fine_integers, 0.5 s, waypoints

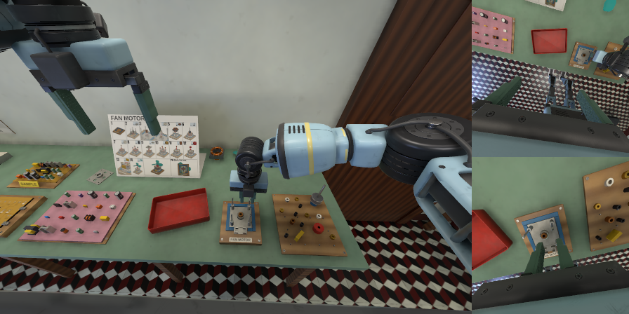R 454 -26 132, 0 -1 -100, -5 -100 1, 25. L 377 213 463, 0 0 -100, 0 -100 0, 110. Base. Head 2 42. Camera 145 4 607, 74 2 -67, 3 -100 0
45441,-2571,13162,31340,-729,44,2480,37657,21282,46335,31388,31,-9,11000,0,0,0,339,7341

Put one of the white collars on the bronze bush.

51313,-15913,10576,30954,-5180,2,2780,37692,21188,46331,31400,30,-14,11000,13,-15,2,338,7339
